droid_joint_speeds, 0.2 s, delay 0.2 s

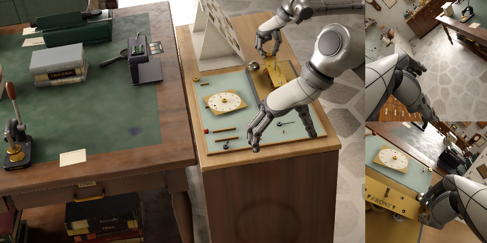R joints -14 61 16 107 56 -62 13, 471 -650 101, -1 1 -100, 99 -14 -1, 16, tips 16 34 134, 26 67 135, 6 65 136, -11 46 60. L joints 73 66 -42 121 70 -96 65, 632 236 435, 0 0 -100, -100 0 0, 104, tips 9 10 133, 25 -112 135, 6 -113 135, -11 -113 131. Torso joints 735. Base. Camera 837 1111 1172, 0 -80 -60, -99 10 -13

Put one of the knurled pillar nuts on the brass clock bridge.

[0.55, -0.40, -0.32, -0.06, -1.21, -1.33, 1.74, 0.99, 0.000, 0.000, 0.000, 0.000, 0.000, 0.000, 0.000, 0.000, 0.000, 0.000, 0.000, 0.000, 0.00, 0.00, 0.00, 0.00, 0.00, 0.00, 0.00, 0.00, 0.000, 0.000, 0.000, 0.000, 0.000, 0.000, 0.000, 0.000, 0.000, 0.000, 0.000, 0.000, 0.000, 0.000, 0.000, 0.00]
